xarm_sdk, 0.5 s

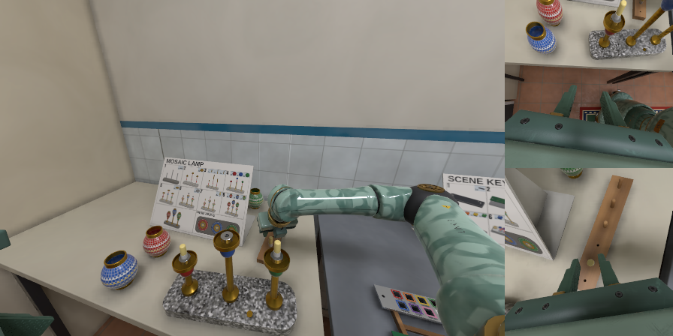R 541 -382 77, 45 -22 -87, -42 -91 1, 34. L 483 97 180, 23 -45 -86, -89 -46 0, 45. Base. Head -36 20. Camera 201 -55 482, 76 -55 -34, -59 -81 0
right.set_servo_cartesian([540.9, -381.7, 77.0, 179.4, -30.0, -24.3])
right.set_gripper_position(260)
left.set_servo_cartesian([483.3, 97.3, 180.1, 179.8, -30.3, -62.5])
left.set_gripper_position(347)
base.move(0.0, 0.0, 0.0)
head.move(-36.0, 20.1)

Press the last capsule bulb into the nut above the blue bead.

right.set_servo_cartesian([541.1, -381.1, 40.3, 179.4, -30.1, -24.3])
left.set_servo_cartesian([483.5, 97.4, 180.0, 179.7, -30.3, -62.5])
head.move(-35.9, 20.1)
